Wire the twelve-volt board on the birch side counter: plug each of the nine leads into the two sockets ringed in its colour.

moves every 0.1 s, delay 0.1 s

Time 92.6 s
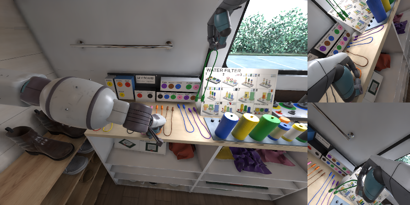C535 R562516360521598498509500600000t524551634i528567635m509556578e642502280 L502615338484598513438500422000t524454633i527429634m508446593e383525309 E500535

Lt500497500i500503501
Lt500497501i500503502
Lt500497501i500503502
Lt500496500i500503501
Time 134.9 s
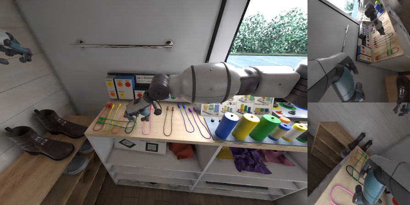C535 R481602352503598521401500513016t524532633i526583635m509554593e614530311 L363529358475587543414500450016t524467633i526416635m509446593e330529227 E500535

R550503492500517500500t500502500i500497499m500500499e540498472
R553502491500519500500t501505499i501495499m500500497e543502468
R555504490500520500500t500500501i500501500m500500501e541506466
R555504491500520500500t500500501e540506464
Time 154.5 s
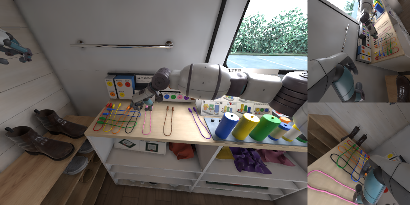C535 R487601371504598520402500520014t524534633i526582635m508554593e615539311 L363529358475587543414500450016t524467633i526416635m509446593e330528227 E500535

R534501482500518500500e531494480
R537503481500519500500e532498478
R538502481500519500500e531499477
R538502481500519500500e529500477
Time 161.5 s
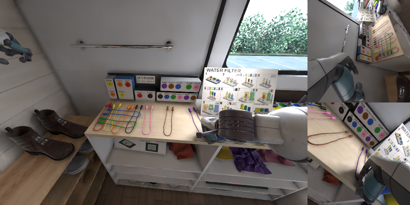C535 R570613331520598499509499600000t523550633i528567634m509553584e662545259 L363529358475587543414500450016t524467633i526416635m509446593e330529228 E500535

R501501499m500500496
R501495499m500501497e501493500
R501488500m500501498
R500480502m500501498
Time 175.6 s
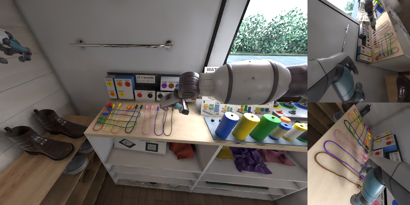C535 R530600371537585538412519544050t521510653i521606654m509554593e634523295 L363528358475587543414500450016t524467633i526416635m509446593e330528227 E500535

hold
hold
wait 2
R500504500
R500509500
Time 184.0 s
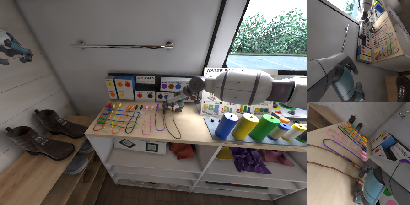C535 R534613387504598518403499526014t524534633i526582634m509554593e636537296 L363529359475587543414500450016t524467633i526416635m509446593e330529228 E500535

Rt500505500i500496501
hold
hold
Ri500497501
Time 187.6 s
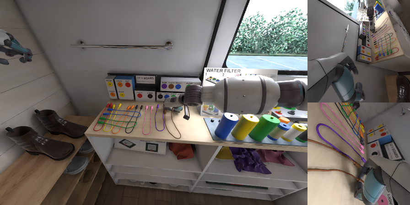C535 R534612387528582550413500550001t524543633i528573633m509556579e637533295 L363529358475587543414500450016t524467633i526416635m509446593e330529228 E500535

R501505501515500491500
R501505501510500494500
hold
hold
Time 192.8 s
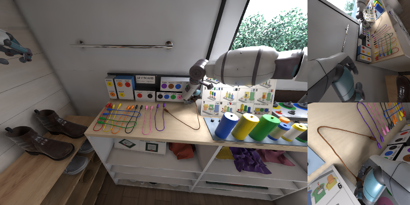C535 R572601399560572535422562509000t525544633i528572635m509556578e628515299 L363529358475587543414500450016t524467633i526416635m509446593e330529228 E500535

Rt503517492i504483490e497498502
Rt502517492
R501499503
hold
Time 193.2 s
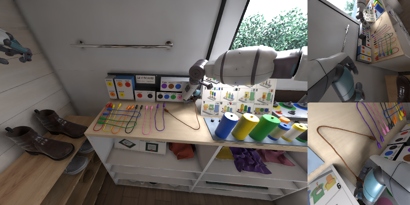C535 R572601399560572535422562509000t525544633i527572635m509556578e628514299 L363529358475587543414500450016t524467633i526416635m509446593e330529228 E500535

hold
R501499505t503524487i505477485
R501499507t504527485i506475483
R502499508t503527484i506475482
R502498509i506474482
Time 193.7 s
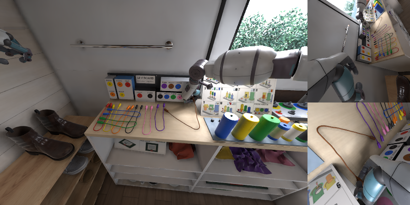C535 R572601400560572535422562509000t526545633i527573635m509556578e627515300 L363529358475587543414500450016t524467633i526416635m509446593e330529228 E500535

Rt502526485
hold
R501499503
R500499502
hold
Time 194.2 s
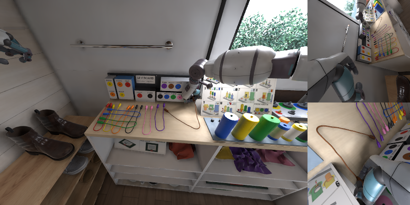C535 R572601401560572536422562508000t526545633i527573635m509556578e627515300 L363529358475587543414500450016t524467633i526416635m509446593e330529228 E500535

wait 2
R500499502500500500500t501514494i503485492
Rt501500500i500499500
Rt500499500i500501500
hold
R501500501t499500499
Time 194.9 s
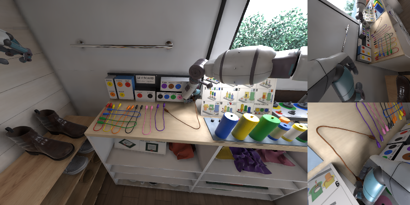C535 R572601401560571536422562508002t527543633i527574635m509556578e627515300 L363529358475587543414500450016t524467633i526416635m509446593e330529228 E500535

Rt500499500i500501500
Rt499495500i499505500m500500501
Rt499490502i499509500m500500503
Rt498492500m500499511
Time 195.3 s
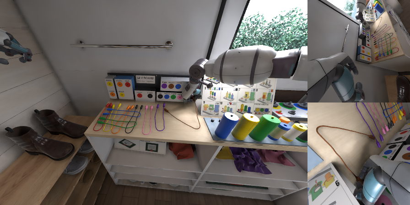C535 R572601401560571536422562508004t526542633i527576635m509556578e627515299 L363529358475587543414500450016t524467633i526416635m509446593e330529228 E500535

Rt499496500i500503500m500499509
Rm500500514
Ri500499500m500500511
R497498500m500501510
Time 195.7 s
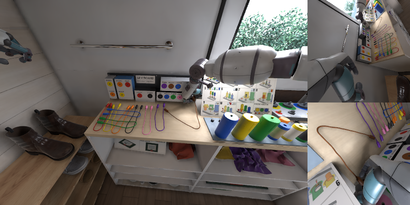C535 R573601401560572536422562508014t524534633i526583635m509554589e627515299 L363529358475587543414500450016t524467633i526416635m509446593e330529228 E500535

R492493499m500503507
R487487497m500503503
R484482495e494488501
R485482494m500500498e494488501
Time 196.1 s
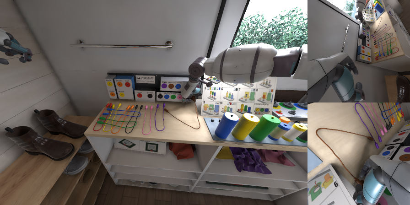C535 R570598400560572536422561508015t524534633i526582635m509555600e627513299 L363529358475587543414500450016t524467633i526416635m509446593e330529227 E500535

R489486496m500499495e495491501
R494493498m500498494
hold
hold
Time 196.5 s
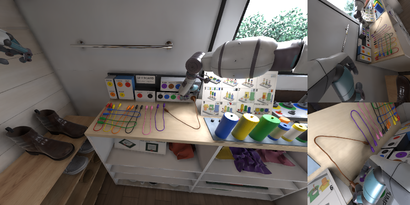C535 R565592398560571536422562509014t524534633i526582635m509555595e625510300 L363529358475587543414500450016t524467633i526416635m509446593e330529228 E500535

hold
hold
R500494495500500502500 L511505503500502500500t500499500i500501500
R500487489501500503500 L522511507500503500500t500495499i500504499m500500498e500504508
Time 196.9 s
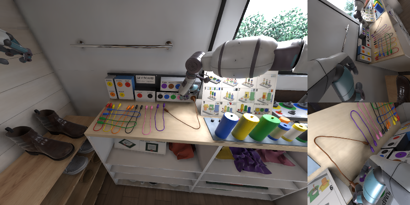C535 R565592398560572535422562508014t524534633i526582635m509554593e625510300 L363529359475587543414500450016t524467633i526416635m509446593e330529228 E500535

R501477481503499506500 L530515509500504500500t500499500i500501500m500500501e501506512
R501471474504499509500 L534516509500504500500t501495498i501504498m500500498e502504513
R502465468504498511500 L540519511500506500500t500501500i500499500m500500501e502503515
R503462464504498512500e539505461 L546521513500506500500i500499501e504499518
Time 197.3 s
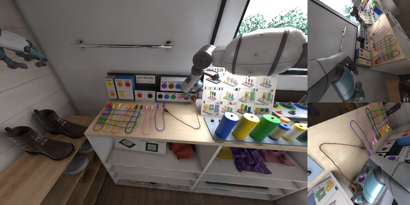C535 R565582390553575539416553510014t524534633i526582635m509554593e633508292 L375535362477587544411500455010t525464632i526420634m509446592e330530231 E500535

R505462462505498513500e541514458 L549525515500507500500
R507464462505498513500 L551525516500507500500
R508465462506498513500e537519455 L551524515500507500500
R507465461506498514500e534523455 L550525514500506499500
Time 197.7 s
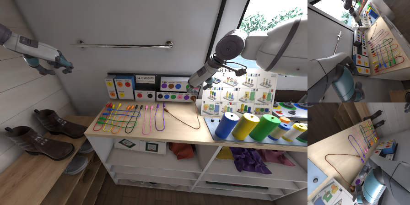C535 R566567375538580547408537511014t524534633i526582635m509554593e648511275 L395545368481587546407499463013t524465633i526418635m509446593e332529240 E500535

R508465460506498514500 L549524514500506499500
R508466461506498514500 L549525515500507499500
R509469468507498514500 L550524515500507500500e512498531
R509476479508498515500 L550525515500507500500e514497533
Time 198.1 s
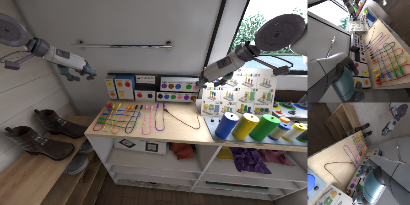C535 R569552358519580557402516511014t524534633i526582635m509554593e664521252 L418556375486587547404500473013t524466633i526418635m509446593e337528255 E500535

R508488496507498513500 L550524515500507500500e515498533
R506500510505498509500 L550525515500507499500e517499534
R503506516503499505500 L549525516500507499500
R501505513502499503500 L549526516500506500500
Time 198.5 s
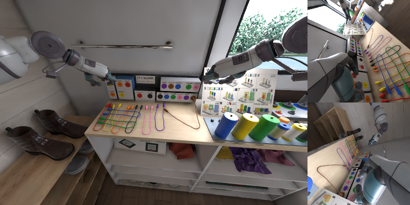C535 R571549359508577563400502509014t524534633i526582635m509554593e667526244 L437565380491587548402500481013t524466633i526418635m509446593e342528265 E500535

R500503506 L549525515501506500500
L550524514501507500500e524502535
L550523514501507499500e526502535
L550523515500507499500e528503535
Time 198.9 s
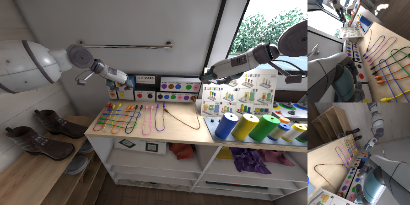C535 R571550361506576564400500509014t524534633i526582635m509554593e667527245 L460577387495587549400500491013t524466633i526418635m509446593e355530284 E500535

L549527515500506500500
L549523516501506500500
L549525514500507500500
L549524514500507500500e534512532
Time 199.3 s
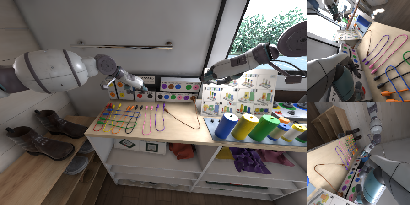C535 R571551361506576564400500509014t524534633i526582635m509554593e667527244 L477586392499587549400500499013t524466633i526418635m509446593e364532295 E500535

L550525515500506500500e538510532
L549525515500506500500e539511530
L548522515501506499500e537512526
R500501500 L544522513501506499500e537515524
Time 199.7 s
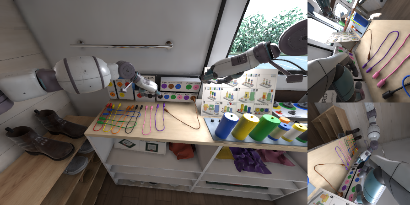C535 R571550361506576564400500509014t524534633i526582635m509554593e667526244 L498595398503588548400499508013t524466633i526418635m509446593e379536307 E500535

L538519511501505499500e532513519
L531514509500504500500
L524513507500503500500
L520510506501503500500
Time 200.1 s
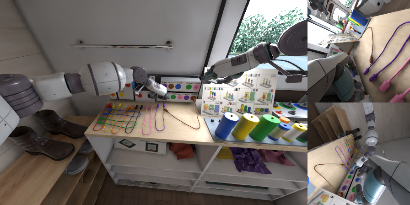C535 R571550361506576564400500509014t524534633i526582635m509554593e667526245 L513603402507588547401500515013t524466633i526418635m509446593e393542316 E500535

L518510506
L517509505500502500500
L512505503
hold
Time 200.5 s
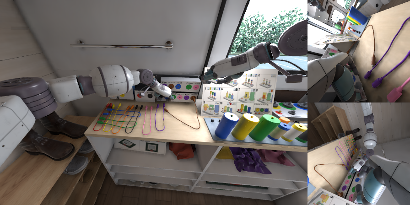C535 R571550361506576564400500509014t524534633i526582635m509554593e667526245 L521607404509588547402500518013t524466633i526418635m509446593e402546320 E500535

hold
hold
hold
L500507501
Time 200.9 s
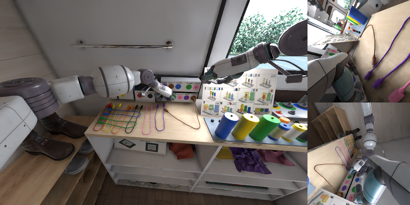C535 R571550361506576564400500509014t524534633i526582635m509554593e667526245 L521606404509588547402500518013t524466633i526418635m509446593e402546320 E500535

L500514501e501506500
L499519500500501500500e501508500
L499516499e499507499
L498511493e495504498
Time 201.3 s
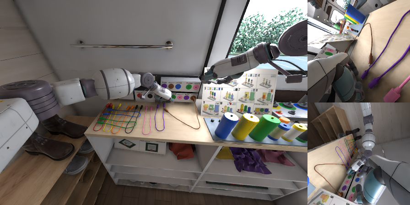C535 R571550361506576564400500509014t524534633i526582635m509554593e667526245 L521613404509588547402500519013t524466633i526418635m509446593e402549320 E500535

L498505487e491499496
L497501483e488496495
L497499482e487496494
L496500482e487496494
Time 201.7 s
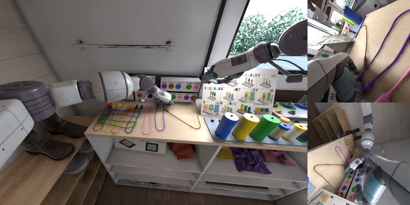C535 R571550361506576564400500509014t524534633i526582635m509554593e667526245 L519614398509587548402500519013t524466633i526418635m509446593e398548318 E500535

L497500483e489496495
Le494499497
hold
L501500505
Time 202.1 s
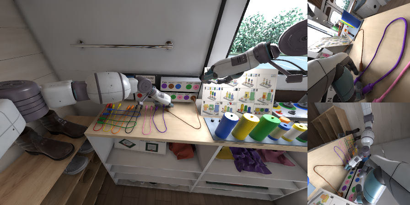C535 R571550361506576564400500509014t524534633i526582635m509554593e667526245 L519614394509587548402500519013t524466633i526418635m509446593e395547317 E500535

L502500508
hold
hold
hold
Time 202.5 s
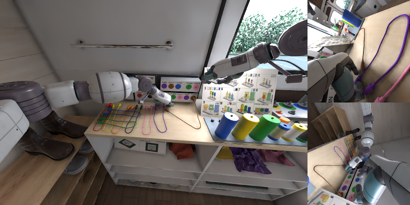C535 R571550361506576564400500509014t524534633i526582635m509554593e667526244 L519614396509588547402500519013t524466633i526418635m509446593e396548317 E500535

hold
hold
L500501501498500500500
L500501502495500500500
L500502502491500501500
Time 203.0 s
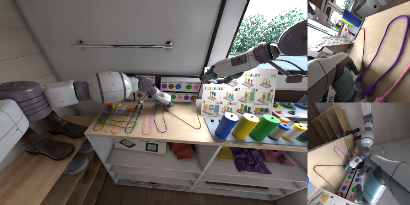C535 R571550361506576564400500509014t524534633i526582635m509554593e667526245 L519614396509588547402500519013t524466633i526418635m509446593e397548317 E500535

L500503502488500503500e517499508
L501503502485500503500
R501500500 L501503502485499503500
L501504502488499502500
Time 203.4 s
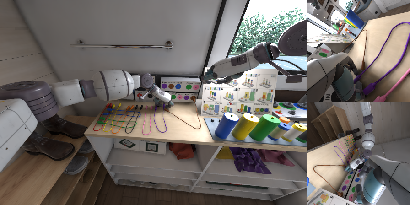C535 R571550361506576564400500509014t524534633i526582635m509554593e667526245 L519615396506595530402501519013t524466633i526418635m509446593e404549320 E500535

L500503501491500502500
L500503501494500501500
L500503500496500501500
L500503500498500501500i499499501
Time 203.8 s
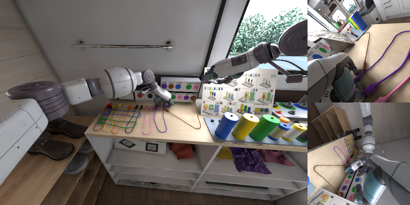C535 R571550361506576564400500509014t524534633i526582635m509554593e667527245 L519615396505598519402501519013t524466633i526418635m509446593e408550322 E500535

hold
hold
Li499498501
Lt500497500i500503501
Lt500495500i500504500
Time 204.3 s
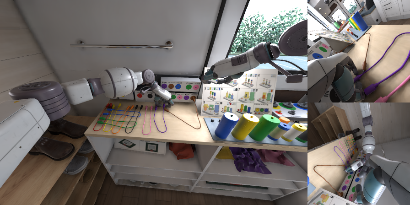C535 R571550361506576564400500509014t524534633i526582635m509554593e667527245 L519615396504599517402501519013t524466633i526418635m509446593e409550322 E500535

hold
Li501505500
hold
Lt500499500i500504501
